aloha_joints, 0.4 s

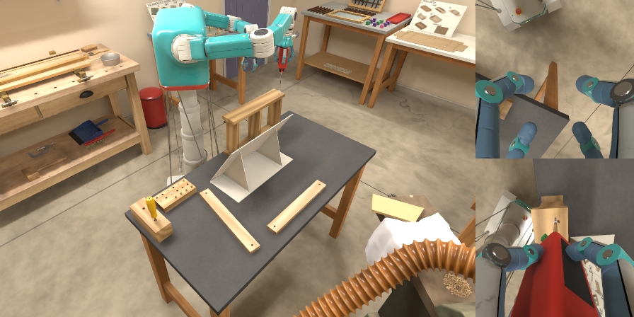R joints 91 41 -68 82 -83 97 -19, 504 -133 426, 0 1 -100, -18 -98 -1, 35, tips 0 -22 123, 23 0 122, 0 26 122, -26 0 123. L joints 63 38 -60 113 75 -99 15, 381 117 280, -1 -1 -100, -38 92 0, 56, tips 0 35 123, 34 0 123, 0 -35 123, -35 0 123. Torso joints 597. Base. Camera 67 -1574 1033, 11 75 -65, 99 -14 1
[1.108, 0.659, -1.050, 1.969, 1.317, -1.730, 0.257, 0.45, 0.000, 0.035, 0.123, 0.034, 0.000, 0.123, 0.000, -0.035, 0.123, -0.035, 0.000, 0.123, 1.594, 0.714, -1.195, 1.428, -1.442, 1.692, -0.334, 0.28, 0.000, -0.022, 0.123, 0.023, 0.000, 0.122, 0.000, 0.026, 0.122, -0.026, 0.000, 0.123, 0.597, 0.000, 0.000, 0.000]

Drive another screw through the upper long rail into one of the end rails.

[1.108, 0.659, -1.050, 1.969, 1.317, -1.730, 0.258, 0.45, 0.000, 0.035, 0.123, 0.035, 0.000, 0.123, 0.000, -0.035, 0.123, -0.035, 0.000, 0.123, 1.594, 0.724, -1.192, 1.435, -1.440, 1.694, -0.337, 0.16, 0.000, 0.012, 0.100, -0.020, 0.001, 0.084, -0.001, -0.019, 0.086, 0.019, 0.001, 0.086, 0.597, 0.000, 0.000, 0.000]
